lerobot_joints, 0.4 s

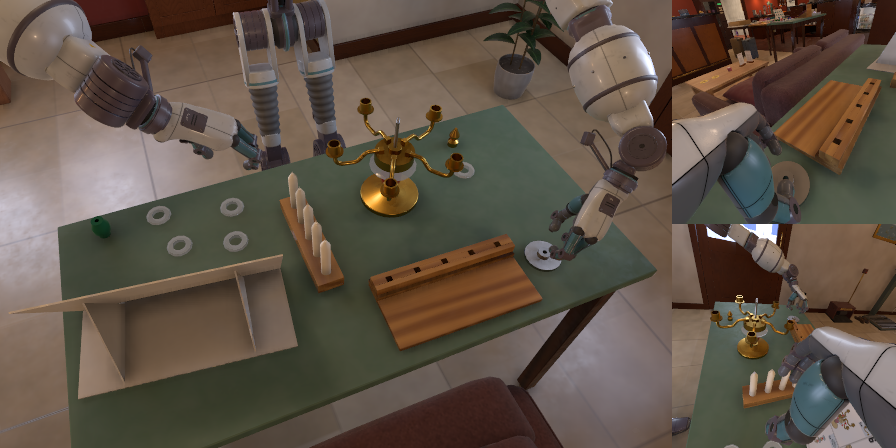R joints 124 66 -136 109 -44 40 136, 535 -264 262, -28 17 -94, 49 87 1, 64, tips 22 16 153, 33 100 155, 9 100 154. L joints 77 40 -92 41 140 -52 -52, 809 360 57, -23 -33 -91, -83 56 0, 25, tips 24 -27 133, 25 -90 135, 9 -54 93. Torso joints 550. Base. Camera 1267 -291 941, -58 20 -79, 32 95 0
{"right_j1.pos": 123.7, "right_j2.pos": 65.6, "right_j3.pos": -136.4, "right_j4.pos": 109.4, "right_j5.pos": -43.6, "right_j6.pos": 39.9, "right_j7.pos": 135.8, "right_grip.pos": 53, "right_thumb_x.pos": 21.7, "right_thumb_y.pos": 15.8, "right_thumb_z.pos": 153.5, "right_index_x.pos": 33.4, "right_index_y.pos": 99.7, "right_index_z.pos": 154.9, "right_middle_x.pos": 8.9, "right_middle_y.pos": 99.9, "right_middle_z.pos": 154.4, "left_j1.pos": 77.0, "left_j2.pos": 39.8, "left_j3.pos": -92.3, "left_j4.pos": 41.2, "left_j5.pos": 140.1, "left_j6.pos": -52.0, "left_j7.pos": -51.7, "left_grip.pos": 21, "left_thumb_x.pos": 24.2, "left_thumb_y.pos": -27.0, "left_thumb_z.pos": 133.4, "left_index_x.pos": 24.8, "left_index_y.pos": -89.7, "left_index_z.pos": 134.7, "left_middle_x.pos": 8.7, "left_middle_y.pos": -54.3, "left_middle_z.pos": 93.1, "t1.pos": 550.2, "forward.pos": 0.0, "left.pos": 0.0, "turn_left.pos": 0.0}

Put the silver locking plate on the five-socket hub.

{"right_j1.pos": 123.9, "right_j2.pos": 65.7, "right_j3.pos": -136.4, "right_j4.pos": 109.5, "right_j5.pos": -43.6, "right_j6.pos": 40.0, "right_j7.pos": 135.9, "right_grip.pos": 53, "right_thumb_x.pos": 21.8, "right_thumb_y.pos": 15.9, "right_thumb_z.pos": 153.5, "right_index_x.pos": 33.4, "right_index_y.pos": 99.6, "right_index_z.pos": 154.9, "right_middle_x.pos": 8.9, "right_middle_y.pos": 100.0, "right_middle_z.pos": 154.3, "left_j1.pos": 73.5, "left_j2.pos": 36.6, "left_j3.pos": -87.5, "left_j4.pos": 36.0, "left_j5.pos": 138.3, "left_j6.pos": -53.0, "left_j7.pos": -54.6, "left_grip.pos": 20, "left_thumb_x.pos": 24.2, "left_thumb_y.pos": -27.5, "left_thumb_z.pos": 133.1, "left_index_x.pos": 24.6, "left_index_y.pos": -89.8, "left_index_z.pos": 134.7, "left_middle_x.pos": 8.9, "left_middle_y.pos": -54.3, "left_middle_z.pos": 93.0, "t1.pos": 549.7, "forward.pos": 0.0, "left.pos": 0.0, "turn_left.pos": 0.0}
